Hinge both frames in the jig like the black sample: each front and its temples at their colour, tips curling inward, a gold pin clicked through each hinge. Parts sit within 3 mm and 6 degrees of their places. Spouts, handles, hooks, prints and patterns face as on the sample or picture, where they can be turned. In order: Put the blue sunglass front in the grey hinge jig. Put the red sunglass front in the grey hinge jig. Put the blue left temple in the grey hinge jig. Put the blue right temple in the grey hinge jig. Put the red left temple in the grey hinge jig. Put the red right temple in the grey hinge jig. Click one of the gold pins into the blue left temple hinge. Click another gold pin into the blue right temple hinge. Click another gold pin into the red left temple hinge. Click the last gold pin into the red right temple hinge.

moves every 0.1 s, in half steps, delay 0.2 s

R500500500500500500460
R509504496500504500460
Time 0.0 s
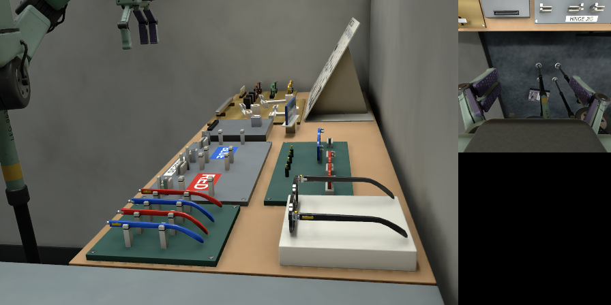C518 R446520527500600500479500402120e376495570

R525510488500512500460
R546518479500520500460
R561524472500528500460
R570528468500534500460e578508495
R577530464500536500460e583508491
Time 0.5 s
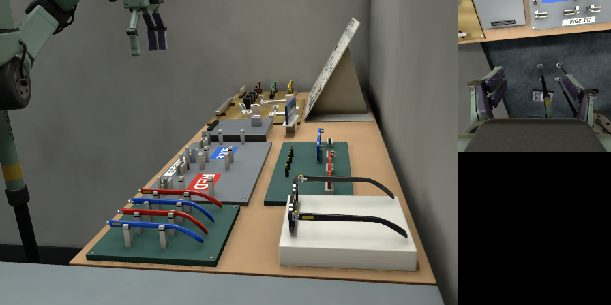C518 R455524523500600500466500406094e386497570

R578528465501536498460e585512487
R581530465499536497460e584516484
R579530464499536497460e582516479
R579530464501536498460e580518475
R578530465501536498468e576520473
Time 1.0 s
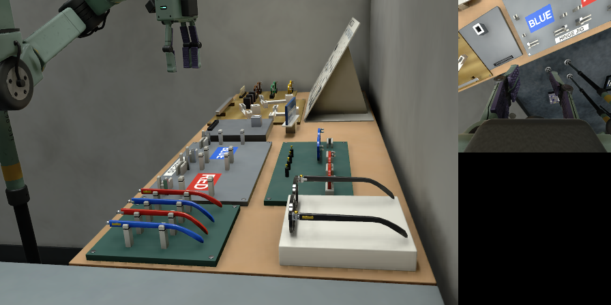C518 R476532514499600500437500422048e409500566

R578532465499538497500e569512470
R578530463499538497500e557488463
R579530464501536498500e559492459
R578528465501536498500e564508458
R578530465498536499500e564520458
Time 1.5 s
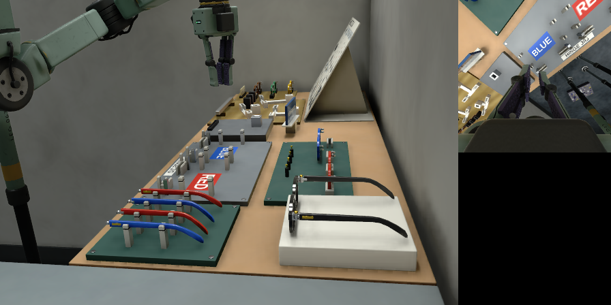C518 R497540504499600500415500448016e427501557

R578530465499536497500e561522456
R578530465499536497500e558522452
R581530465499538497500e559522446
R578530465501536498500e558520440
R579530464501536498500e554518436
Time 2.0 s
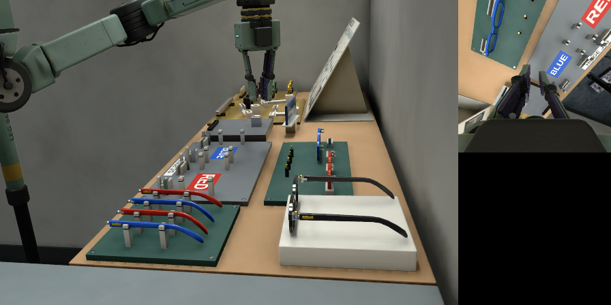C518 R517548494499600500402499479016e445507543

R578530465499536497500
R575528468499536497500
R568526471499532497500
R553520479501524498500
R535512487501516498500
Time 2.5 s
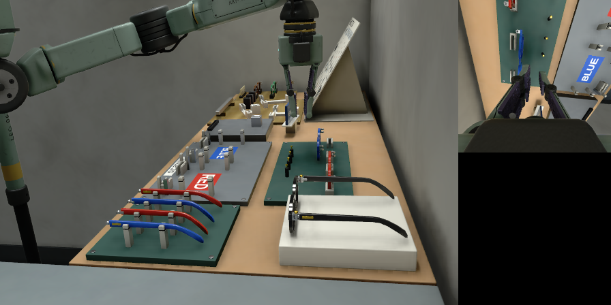C518 R537556485499600499401499512016e458512524

R520506493499510497500
hold
R503500499501500498500
hold
hold
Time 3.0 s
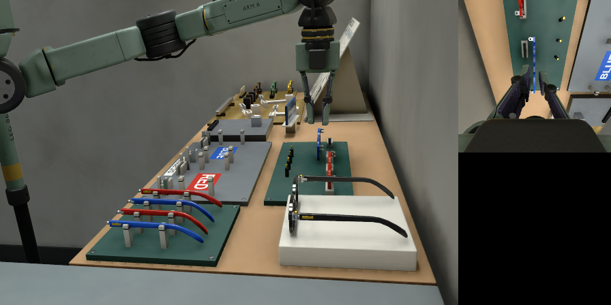C518 R542558483500600500402500520016e461514519

hold
hold
R501512503
R501526503
R501536503e497510510
R499536502
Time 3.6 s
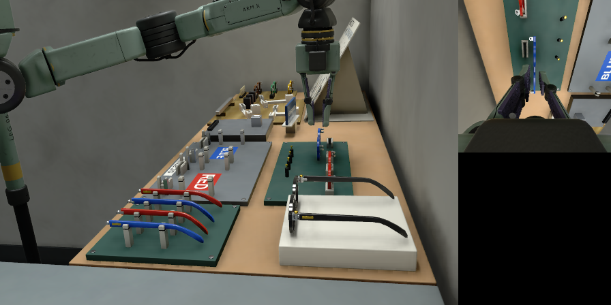C518 R542560483500600500402500520016e461515519

R499528502
R500522500
hold
R500504500
R500500500
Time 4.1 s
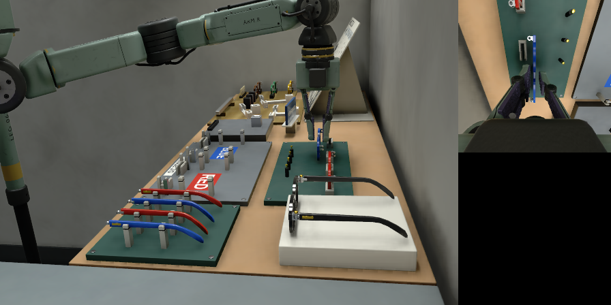C518 R542567483500600500402500520016e461518521

R500500500500500500484
hold
hold
hold
hold
hold
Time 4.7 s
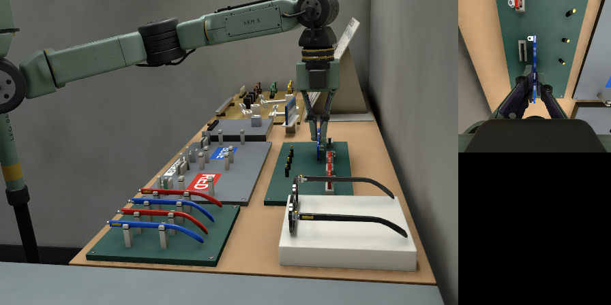C518 R542567483500600500402500520005e461518521

R500490500
R500474500
R497458501
R492448502
R485448503
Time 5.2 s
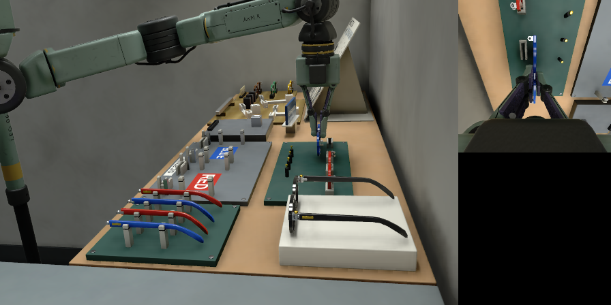C518 R542562483500600500402500520005e461516520

R477462505
R461478508e479484539
R441490516e465488563
R423496519e456494576
R409502521e449500581
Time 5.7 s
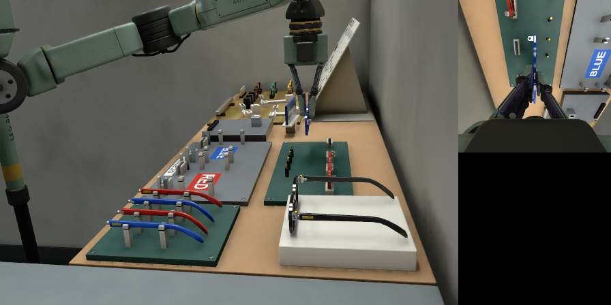C518 R534553486501600501402501520005e456511528

R404504520e444502577
R398504524e441504575
R398502524e440502567
R398504524e435502565
R401506523e436506558
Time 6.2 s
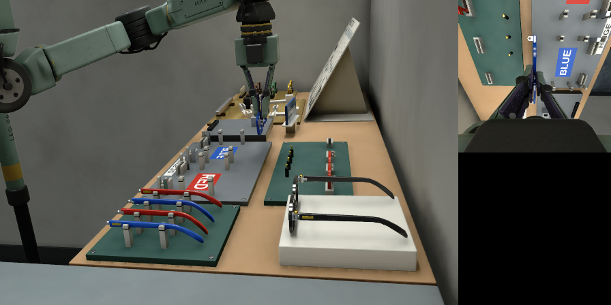C518 R508554491501600500402501520005e441511549

R403506522e437508552
R411508522e438508546
R421512518e445510538
R443512512e460508526
R464510508
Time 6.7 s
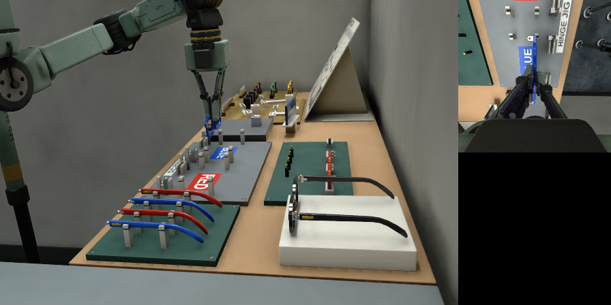C518 R485555497501600500402501520005e426512561

R479506505
R490504501
R496500500
hold
hold
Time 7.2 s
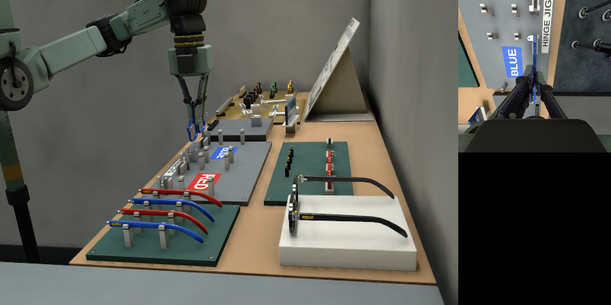C518 R478557498500600500402500520005e420513565

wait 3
R502514501
R502526501
R500528500
R500524500
R500522500
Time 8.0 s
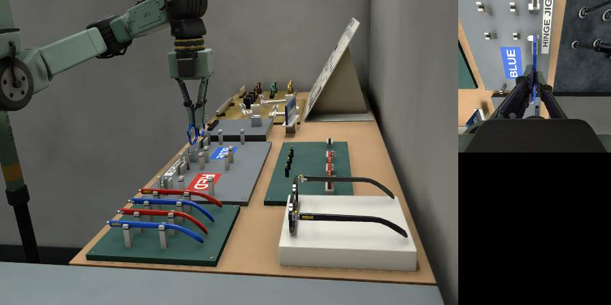C518 R478561498500600500402500520005e420516566

R500520500
R500520500e496502503
R500518500
R500510500
hold
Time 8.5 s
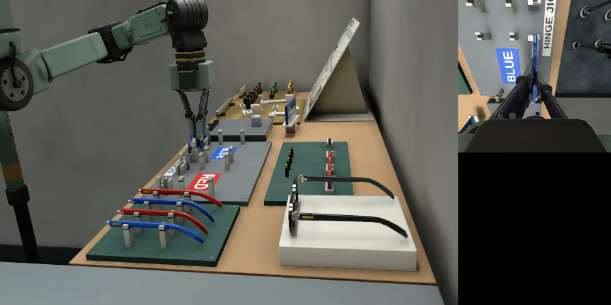C518 R478566498500600500402500520005e420518566

hold
R500502500500500500510
hold
hold
hold
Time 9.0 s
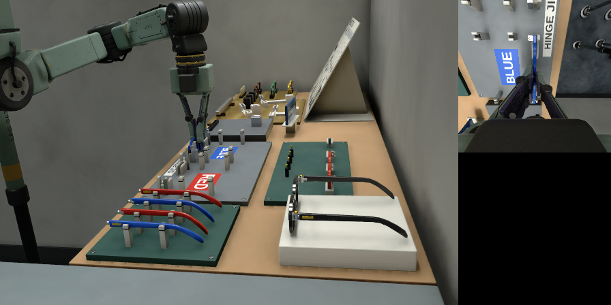C518 R478567498500600500402500520010e420518566

hold
hold
R500488500
R500470500
R505458496
R514458487
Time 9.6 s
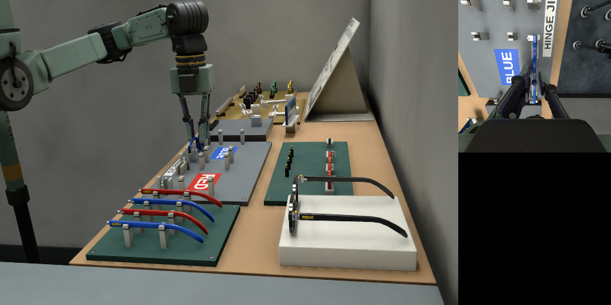C518 R478566498500600500402500520016e420517566

R531468473
R547486455e552480464
R562498441
R575500430
R580502425e580494430
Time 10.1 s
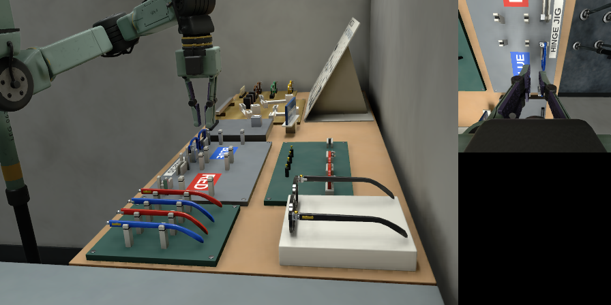C518 R486558491500600500402500520016e431512558

R580502425e573492426
R584502423e569494419
R583502424
R583504424
R583504424
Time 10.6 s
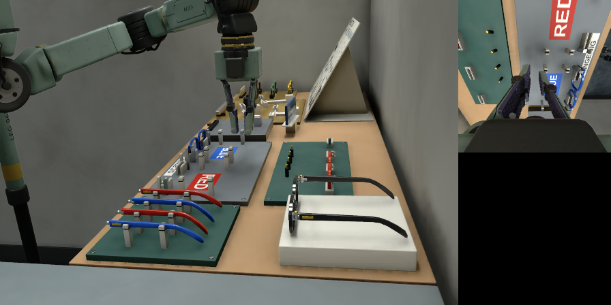C518 R507558471499600500402499520016e451511536

R582504426e548500401
R584502423e542498391
R578502429e536502389
R568502439e524506399
R554502452
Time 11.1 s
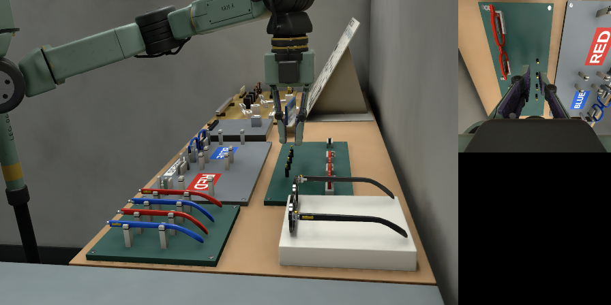C518 R529559451499600500402499520016e464512508

R536502467
R520502484
R509500496
R504500497
hold
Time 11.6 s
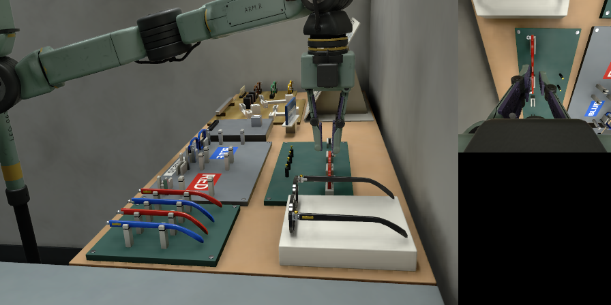C518 R539559441499600500402499520016e467513492

hold
hold
hold
hold
R502518501
R502534501
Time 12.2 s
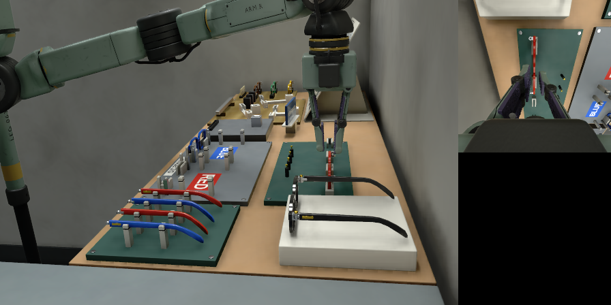C518 R539559441500600500402500520016e467513493

R501540503
R499534502
R498518499
hold
R500500500
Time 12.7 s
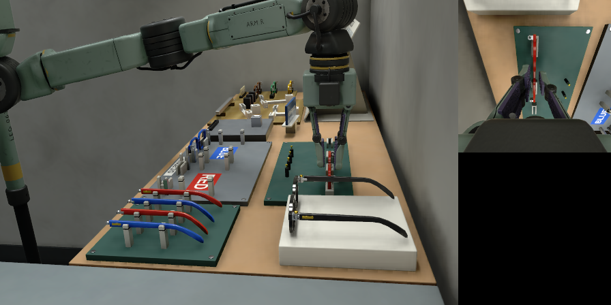C518 R540567442500600500402500520016e467517494

R500500500500500500484
hold
hold
hold
hold
hold
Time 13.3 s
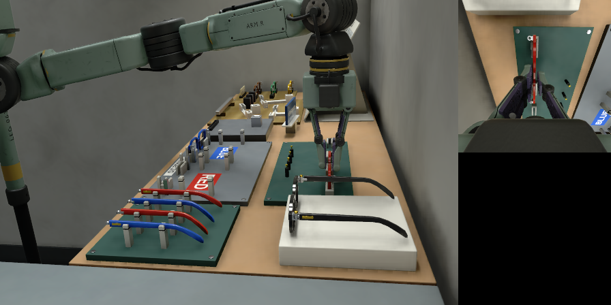C518 R539567441500600500402500520005e467518495

R500496500
R500482500
R500464500
R495448502e491468500
R484444505
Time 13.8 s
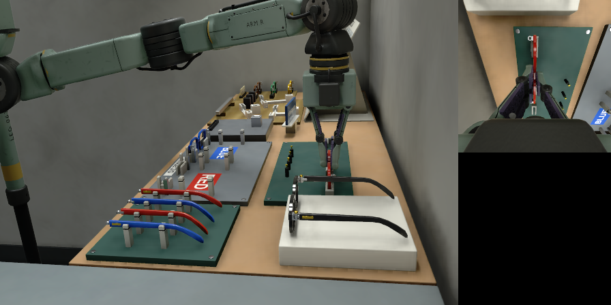C518 R540564441500600500402500520005e467516494

R464452508
R447470510
R425488516
R410498519e477490588
R399502522e472490588
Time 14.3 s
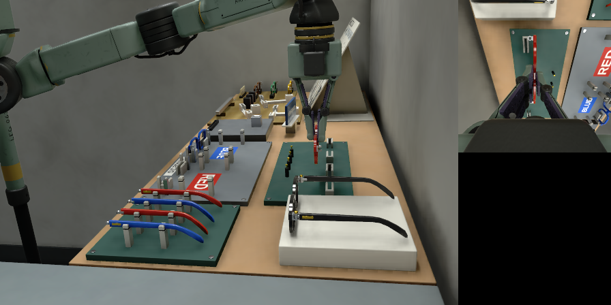C518 R531553443501600500402501520005e464510505

R394502522e469490581
R397504521e469498572
R397504521e469496565
R394504522e468500562
R398502519e467496555
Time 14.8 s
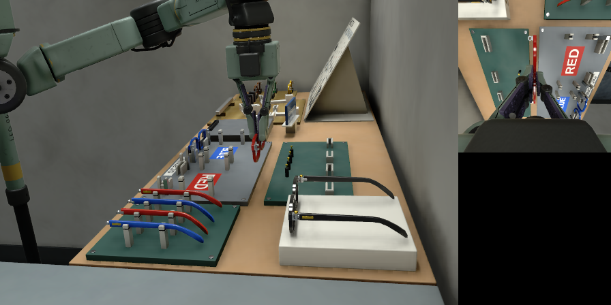C518 R504554449501600500402501520005e456508527

R404506518e470502550
R412508518e472502542
R423510515e476502535
R436512513e480502528
R451510510e486506522
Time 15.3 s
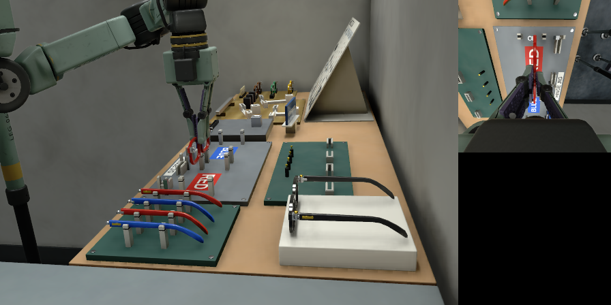C518 R479555454501600500402501520005e448507539

R469508506e491504513
R486504501
R496502500
hold
hold
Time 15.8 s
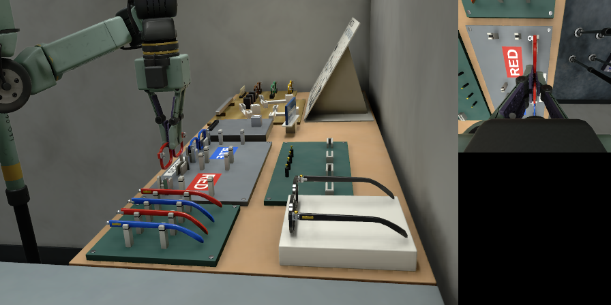C518 R469557456500600500402500520005e446508542

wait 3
R500512500
R502524501
R502528501
R499524502
R497522501
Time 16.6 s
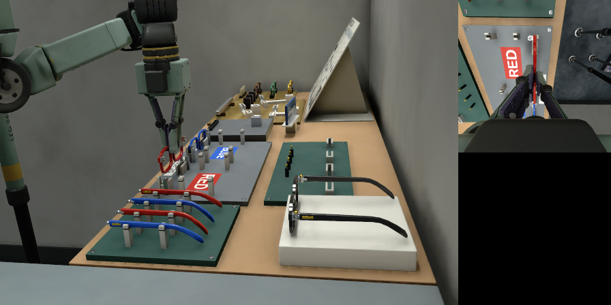C518 R470561456500600500402500520005e446510542

R500520500
R500520500
R500518500e499500502
R500512500e499500502
hold
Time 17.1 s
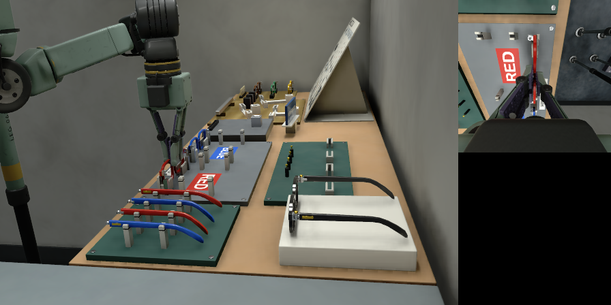C518 R469566456500600500402500520005e447512543

hold
R500500500500500500510
hold
hold
hold
